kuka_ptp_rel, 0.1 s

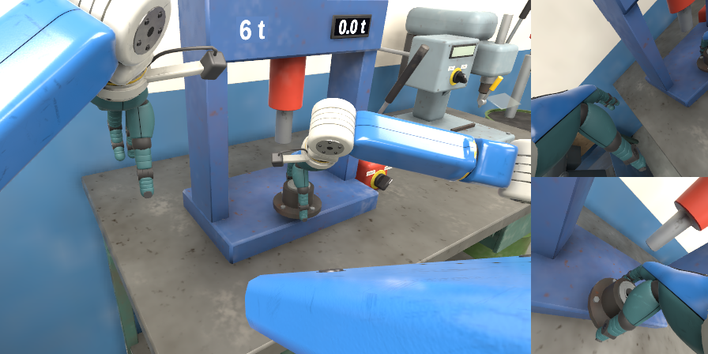R joints 55 34 -50 93 27 -91 75, 653 -104 939, 1 0 -100, 94 -34 1, 91, tips 14 -5 125, 21 101 126, 4 101 125. L joints 52 58 -25 116 55 -98 50, 576 209 1112, 0 0 -100, -100 0 0, 96, tips 15 12 123, 21 -106 124, 4 -106 125. Torso joints 635. Camera 124 273 1331, 77 -44 -47, -48 -88 4

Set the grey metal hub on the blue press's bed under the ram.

R: PTP_REL {A1 0.92, A2 -0.77, A3 0.53, A4 -4.74, A5 -0.63, A6 0.60, A7 0.61}
R: GRIP(76.9)
L: PTP_REL {A1 -0.01, A2 0.02, A3 0.02, A4 0.05, A5 0.01, A6 -0.02, A7 0.02}
